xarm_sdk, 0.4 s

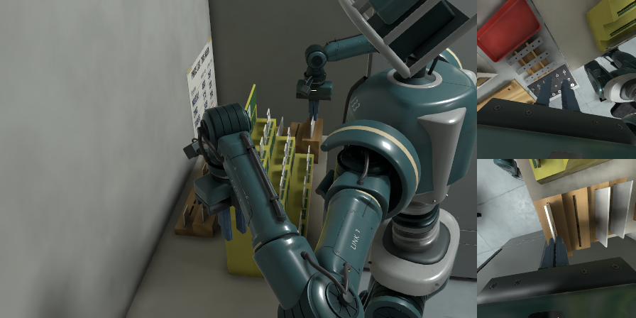R 397 -404 136, 0 0 -100, 96 29 0, 2. L 222 382 350, 0 0 -100, -43 -90 0, 20. Base. Camera -130 909 922, 44 -70 -56, -86 -50 -6
right.set_servo_cartesian([397.0, -403.6, 135.9, 179.9, 0.1, 106.6])
right.set_gripper_position(13)
left.set_servo_cartesian([221.6, 382.4, 349.8, -180.0, 0.1, -25.6])
left.set_gripper_position(153)
base.move(0.0, 0.0, 0.0)

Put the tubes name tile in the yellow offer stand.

right.set_servo_cartesian([386.7, -366.3, 189.5, 180.2, 0.0, 123.0])
right.set_gripper_position(0)
left.set_servo_cartesian([221.5, 382.5, 349.8, -180.0, 0.0, -25.6])
base.move(0.0, -0.2, 0.0)
